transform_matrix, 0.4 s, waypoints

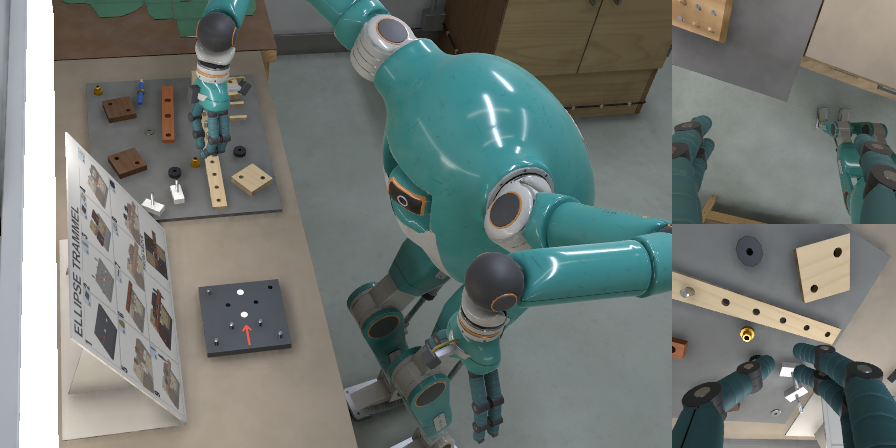R 435 -275 91, 17 18 -97, -16 98 15, 16, tips 0 -17 146, 12 16 147, -12 16 147. L 353 463 238, 0 0 -100, 0 -100 0, 126, tips 0 75 145, 12 -74 147, -12 -74 147. Base. Camera 929 986 1339, -37 -57 -73, -89 46 9
right matrix: -0.972 -0.158 0.173 0.435 -0.127 0.976 0.176 -0.275 -0.196 0.149 -0.969 0.091; gripper: 0.016; thumb: 0.000 -0.017 0.146; index: 0.012 0.016 0.147; middle: -0.012 0.016 0.147
left matrix: 1.000 0.000 0.001 0.353 0.000 -1.000 0.000 0.463 0.001 0.000 -1.000 0.238; gripper: 0.126; thumb: 0.000 0.075 0.145; index: 0.012 -0.074 0.147; middle: -0.012 -0.074 0.147
base: 0.000 0.000 0.000

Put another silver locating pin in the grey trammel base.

right matrix: -0.973 -0.157 0.170 0.404 -0.130 0.978 0.163 -0.354 -0.192 0.137 -0.972 0.085; thumb: 0.000 -0.018 0.146; index: 0.012 0.017 0.146
left matrix: 1.000 0.000 0.000 0.353 0.000 -1.000 0.001 0.463 0.000 -0.001 -1.000 0.238
